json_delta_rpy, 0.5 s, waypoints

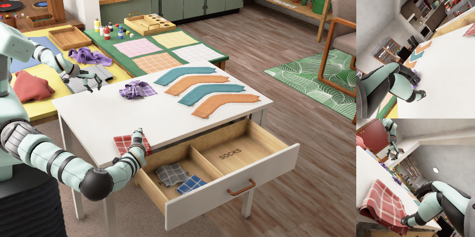R 524 -184 904, 39 55 -74, 43 61 67, 57, tips 13 5 104, 18 74 105, 4 75 105. L 512 228 961, 25 -7 -96, -93 24 -26, 23, tips 13 -22 105, 18 -57 105, 3 -57 105. Base. Camera -34 -1321 1853, 46 70 -55, 84 -54 2

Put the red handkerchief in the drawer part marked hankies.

{"right": {"position": {"x": -4.3, "y": -11.3, "z": -23.0}, "rotation": {"roll": 4.7, "pitch": -3.0, "yaw": 18.8}, "grip": 0.72, "thumb": {"thumb_x": 0.0, "thumb_y": -0.1, "thumb_z": -0.1}, "index": {"index_x": 0.0, "index_y": 0.3, "index_z": 0.0}, "middle": {"middle_x": 0.0, "middle_y": 0.3, "middle_z": 0.0}}, "left": {"position": {"x": -0.2, "y": -0.1, "z": -0.3}, "thumb": {"thumb_x": 0.0, "thumb_y": -0.1, "thumb_z": 0.0}, "index": {"index_x": 0.0, "index_y": 0.1, "index_z": 0.0}, "middle": {"middle_x": 0.1, "middle_y": -0.8, "middle_z": -0.4}}, "base": {"forward": 0.0, "left": -0.2, "turn_left": 0.0}}
